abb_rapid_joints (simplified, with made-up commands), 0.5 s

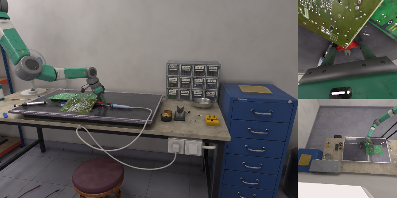R joints 110 30 -89 83 22 -66 -157, 328 -391 792, 24 -24 -94, 71 70 0, 72. Torso joints 306. Base. Camera -876 -989 1236, 93 22 -31, 23 -97 0
MoveAbsJ [110.1,29.7,-89.2,82.6,22.2,-65.6,-157.1], v10, fine, tool0;
g_MoveTo 72.0;
Set_torso [306.1];
Set_base [0.0,0.0,0.0];

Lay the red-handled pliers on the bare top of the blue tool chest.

MoveAbsJ [110.1,30.0,-89.6,82.5,22.5,-65.4,-156.8], v10, fine, tool0;
g_MoveTo 25.2;
